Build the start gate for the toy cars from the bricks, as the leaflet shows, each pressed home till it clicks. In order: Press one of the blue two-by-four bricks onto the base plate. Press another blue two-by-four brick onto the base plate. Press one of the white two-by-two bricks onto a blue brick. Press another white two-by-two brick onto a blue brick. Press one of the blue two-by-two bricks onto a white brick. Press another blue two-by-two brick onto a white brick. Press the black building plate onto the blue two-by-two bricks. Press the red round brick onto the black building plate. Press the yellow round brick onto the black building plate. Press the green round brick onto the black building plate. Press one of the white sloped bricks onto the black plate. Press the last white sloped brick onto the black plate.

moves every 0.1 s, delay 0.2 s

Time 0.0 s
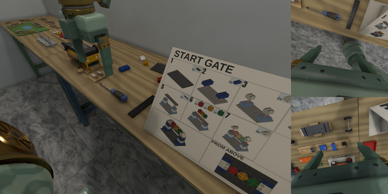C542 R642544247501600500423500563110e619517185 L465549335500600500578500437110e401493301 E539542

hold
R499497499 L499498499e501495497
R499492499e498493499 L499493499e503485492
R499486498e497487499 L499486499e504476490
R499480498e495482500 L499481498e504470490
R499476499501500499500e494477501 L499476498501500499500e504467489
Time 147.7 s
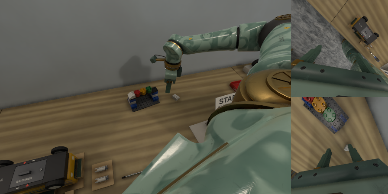C550 R529624369500600500509500600053e589543337 L378548220500600500570500571110e415480159 E455550

R510504501500481500500
R510504502500482500500
R511504502500482500500
R511505501500481500500
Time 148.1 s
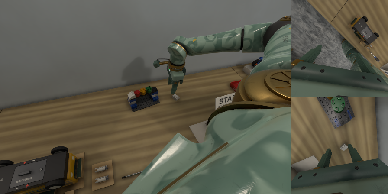C550 R533626370500600500481500598053e591542336 L378548220500600500570500571110e415480159 E455550

R510505501500481500500
R510506501500481500500
R511507501500483500500
R511507501500484500500
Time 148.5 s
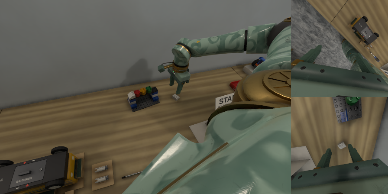C550 R537628370500600500456500590053e592542335 L378548220500600500570500571110e415480159 E455550

R509508501500486500500
R508509501500489500500
R506510501500493500500
R504509501500496500500
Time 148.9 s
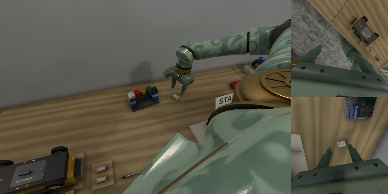C550 R542632371500600500436500576053e593542334 L378548220500600500570500571110e415480159 E455550

R503508500500498500500
R502506500
R501503500
hold
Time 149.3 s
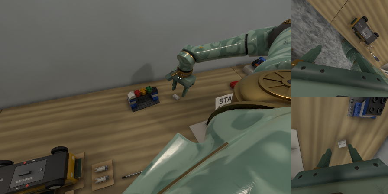C550 R543636371500600500432500574053e593543334 L378548220500600500570500571110e415480159 E455550

R500500500501499500500
hold
R500499499500500500500
hold
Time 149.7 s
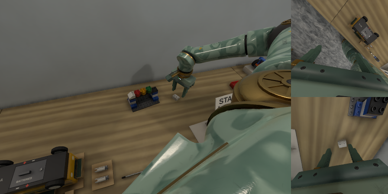C550 R543636371500600500432500573053e593543334 L378548220500600500570500571110e415480159 E455550

hold
hold
R499506505500501501500
R499514510
R499518507500501500500
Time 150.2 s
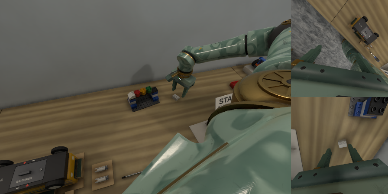C550 R543637372500600500433500574053e592543335 L378548220500600500570500571110e415480159 E455550

R500520503
R500517500500501500500
R501513499
R500509500
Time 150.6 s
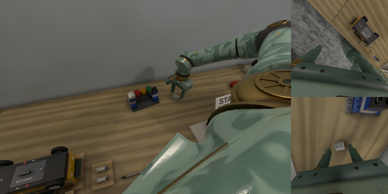C550 R543646374500600500434500575053e588546338 L378548220500600500570500571110e415480159 E455550

R500507500
hold
hold
R500499500500500500460
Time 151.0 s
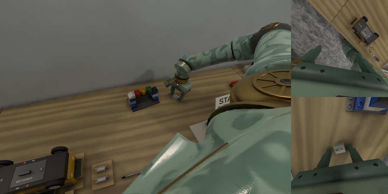C550 R543649374500600500434500575053e586548338 L378548220500600500570500571110e415480159 E455550

R500499500500500500460
R500500500500500500464
hold
hold
